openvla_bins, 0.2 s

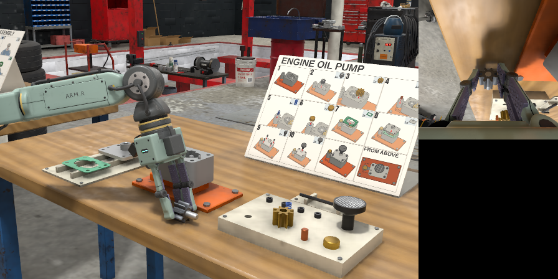R -63 129 969, 25 97 5, 63 -20 75, 36. Base. Camera 420, 1 -96 -28

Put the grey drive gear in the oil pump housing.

128 114 124 128 128 128 52 128 128 128
